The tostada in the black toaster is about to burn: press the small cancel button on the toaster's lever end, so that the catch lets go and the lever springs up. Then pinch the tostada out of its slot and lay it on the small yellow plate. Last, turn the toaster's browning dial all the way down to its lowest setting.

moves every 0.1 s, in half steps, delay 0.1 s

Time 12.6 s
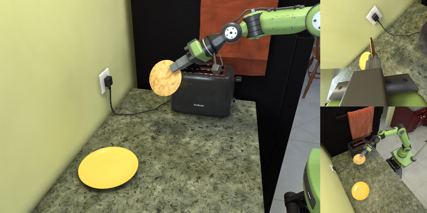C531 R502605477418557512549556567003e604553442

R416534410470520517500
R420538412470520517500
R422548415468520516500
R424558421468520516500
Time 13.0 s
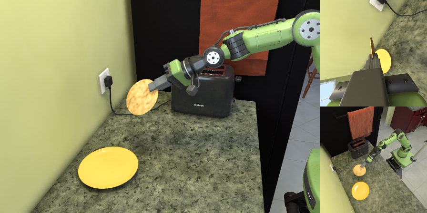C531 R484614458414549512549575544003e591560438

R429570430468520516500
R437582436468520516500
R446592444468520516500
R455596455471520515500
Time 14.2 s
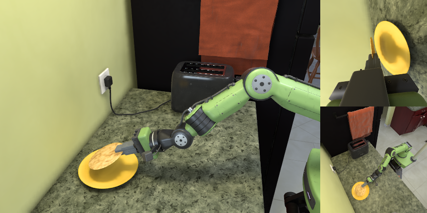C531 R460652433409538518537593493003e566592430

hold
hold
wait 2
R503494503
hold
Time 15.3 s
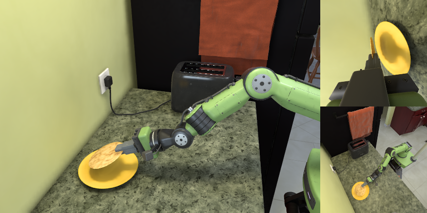C531 R460653434409537518537593493003e565592430

R504524502
R504522502
R504516502500500500523
R504508502
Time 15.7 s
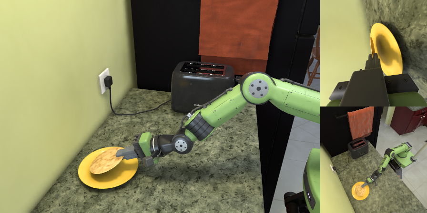C531 R460659434409537518537593493003e564596431

hold
hold
hold
hold
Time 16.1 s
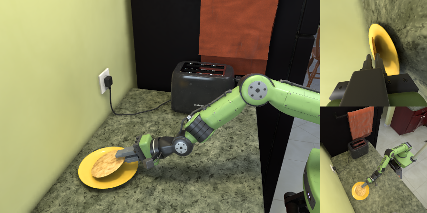C531 R460660434409537518537593493026e564597431

hold
hold
R504498500499500493505
R506500501498500486512
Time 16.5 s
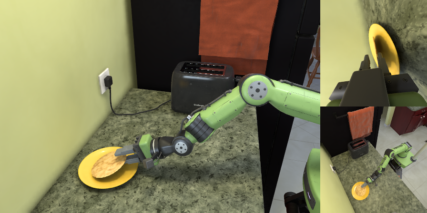C531 R460660434409538518537592493026e564596431

R509500500495500482500
R514502498494500480513
R521498499497500483500
R529496496498500490500
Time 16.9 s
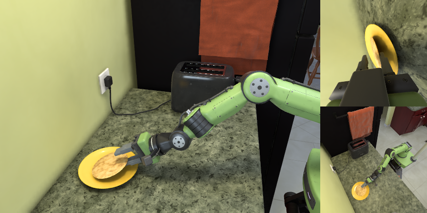C531 R462660433415549517548587490039e565594430

R536496494499500493500
R537490495501498494500
R540470494508494493500
R547454498515488492500
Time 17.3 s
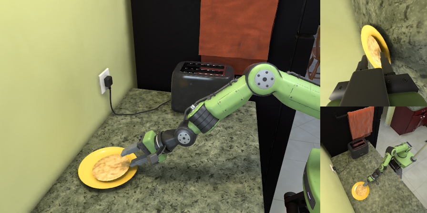C531 R469659432418555516555583491039e569585431

R568454514520482490500
R591464536525480489500
R606482556527480490500
R613498566524480491500
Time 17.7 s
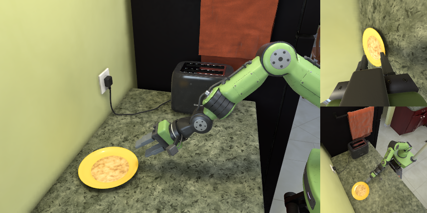C531 R485650436420558515560579512039e580569435

R615506571524480491500e565460554
R615506571524480491500
R615504571522480490500
R615504571522480490500
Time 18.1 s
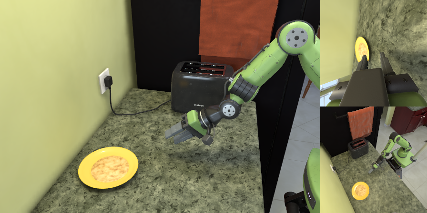C531 R510652451422561514561571535039e595561446

R614504573524478491500
R611506574524478491500
R610506576524480491500
R611506578522480490500
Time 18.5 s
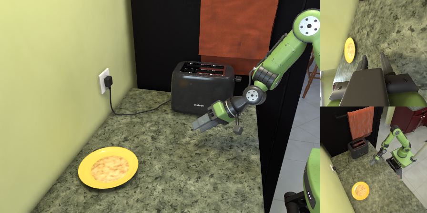C531 R534653467424564513559558556039e611559457

R607504578522480490500
R605504582522480490503
R604506584522480490500
R603506583522482490500
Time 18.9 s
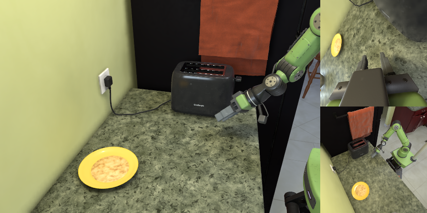C531 R557655485427567513553543573039e628559464

R602506585522482490500
R598508587523480489500
R587514593525478489500
R571522599528476491500e542544537
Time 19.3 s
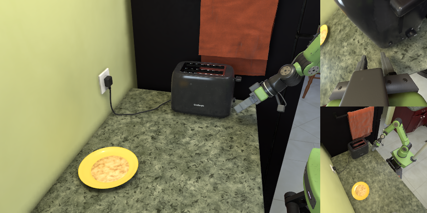C531 R579657504430570515544526586042e640564470

R547528593528478491500e530550540
R528528577525480494500
R514520555520486496500
R506514536514492498500
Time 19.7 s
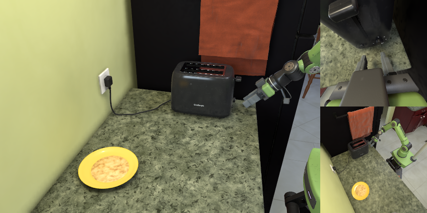C531 R588663523431571516529506595042e644574477

R500506515507496499500
R498500504
hold
hold
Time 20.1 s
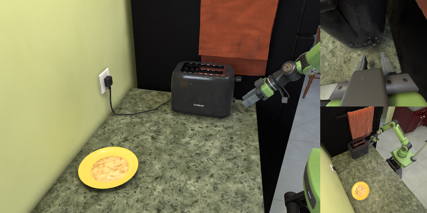C531 R588664527432571517527502596042e644576479

hold
hold
R500496496
hold
R500498496
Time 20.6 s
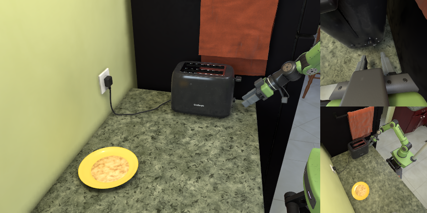C531 R588664526432571518527502596042e644575478

hold
hold
R487498500500500500497
R473498505500500500495
R468498507
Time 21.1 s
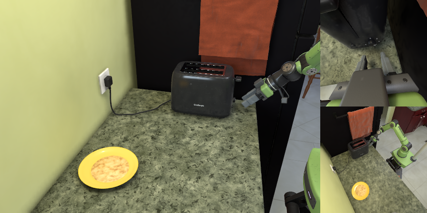C531 R586664526432571517527502596042e642576479

R472498507
R478496505
R483496503
R491498500
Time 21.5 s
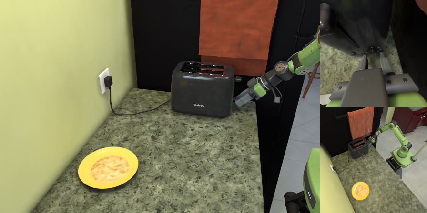C531 R580664528432571517527502596037e639577480

R498498499
R501498498502500501497
R501498498500500500463
hold
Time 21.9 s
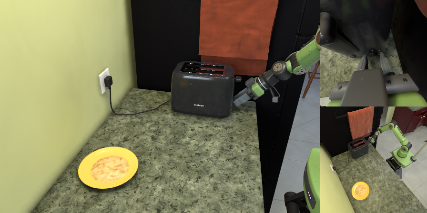C531 R579665528431571518527502596037e639577480

hold
R501496494
hold
hold
R503496495510500498500
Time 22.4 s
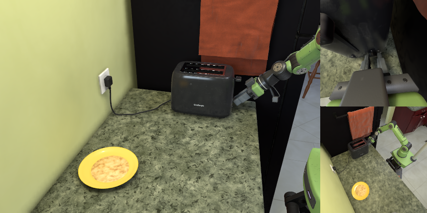C531 R579665529432571518527502596023e639577480

R502496496520500494500
R502496496530500492500
R502496496538500489500
R502496496543500487500
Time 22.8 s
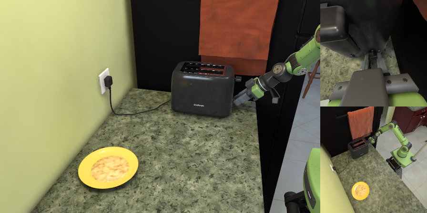C531 R579665529435570531527484595023e635573477

R502496496546498486500
R502496496549498485500
R502496496549498485500
R502496496546500486500
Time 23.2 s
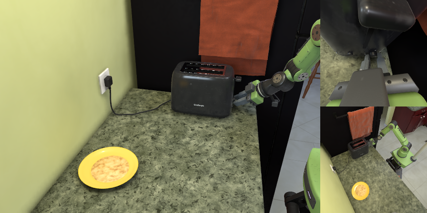C531 R580664530442560554523448582023e630572476

R500496496541500488500
R500496496533500491500
R500496496523500493511
R500498496512500497500
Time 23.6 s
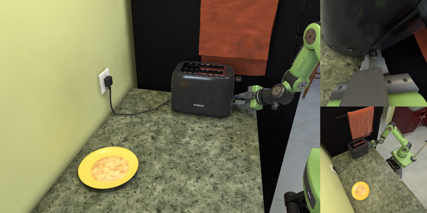C531 R580664530446547570518426564023e627576478

hold
hold
hold
R502496496500500500500
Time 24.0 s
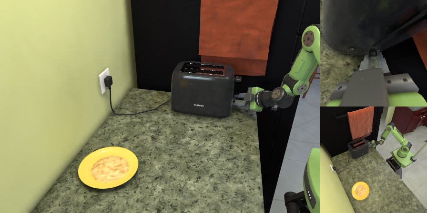C531 R580664530447545571518423562034e627577479

R501496498497500501500
R501498498488500503500
R501498498477498507500
R501498498464500512500
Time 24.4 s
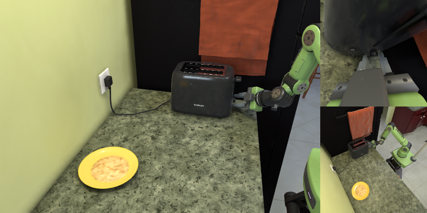C531 R579664530446549568519428567034e628575477

R502500496451500515500
R503498495444500516500
R503498495440500516500
R500498496441500517500
